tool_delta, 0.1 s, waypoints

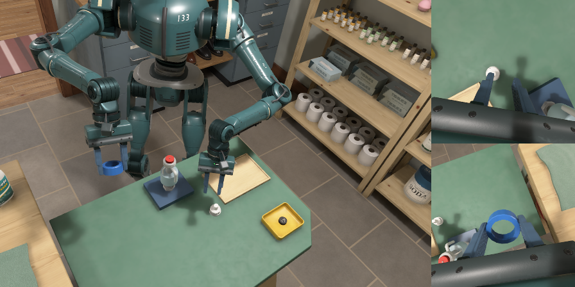R -193 744 597, 10 89 -44, -89 -11 -44, 52. L 94 925 679, -3 92 -39, -100 0 8, 34. Base. Camera 1038, 8 72 69, 99 -11 0

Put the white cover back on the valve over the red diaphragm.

R500500500500500500491 L493483530502501495500 B500500500
